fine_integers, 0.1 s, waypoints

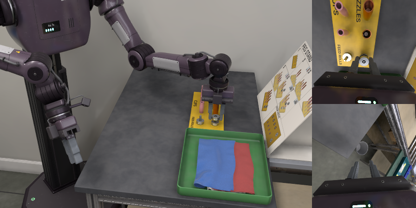R 574 -194 943, 53 0 -85, 85 0 53, 31. L 598 365 877, 0 0 -100, 75 66 0, 29. Base. Camera 1357 -510 1604, -68 53 -51, 62 79 -1
57445,-19366,94288,19031,19038,5437,3132,59788,36519,87673,12893,28638,20,2892,0,0,0

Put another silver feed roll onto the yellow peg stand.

57446,-19314,94295,18998,18996,5505,3132,59785,36495,87017,12885,28659,41,0,-6,29,-3
